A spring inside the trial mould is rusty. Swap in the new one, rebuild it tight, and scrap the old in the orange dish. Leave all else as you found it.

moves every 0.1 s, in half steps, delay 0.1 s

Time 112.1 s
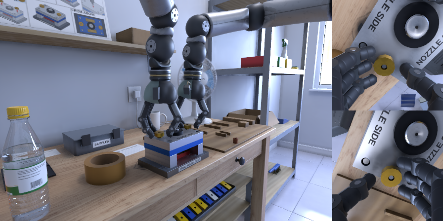C509 R515534406491600498403492521039t500474644i523522646m500530647r477523646e583440441 L492536383498600505597503477039t500527645i523474646m500470647r477477646e475420321

R494492501504442501500m500497500r500502500 L497490500494442501500m500503500
R497490500507416498500m500497500e483468482 L500490500493416502500
R498490499506396495500 L502490501493396502500m500502500
R498492499504388498500 L503494500496388502500e501520518
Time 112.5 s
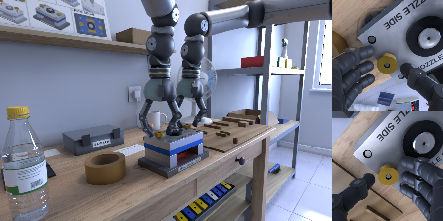C509 R514533406493600498402492481036t500473645i523525647m500527647r477525646e581436439 L491534383496600500598504517036t500527645i523474646m500473647r477475646e475421323

R498496499500386500500 L502498501499386502500
R500498500500386500500 L503500500498386499500
R500498500500386500500e488472480 L501498498498386499500
R500498497500388500500 L500498500500388500500
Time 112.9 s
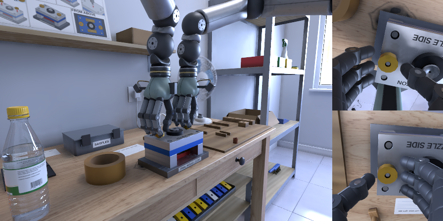C509 R514532406497600495450494413035t500473645i523525647m500526647r477526646e579430436 L491534383497600495551506586035t500527645i523474646m500474646r477474646e474427324

R500498497499386502500 L501498498500386500500e492524497
R501498498499388502500 L501498498498388499500
R501498498500388500500 L500498500498388499500e490520490
R501498496500386500500 L501500498498386499500e493510489
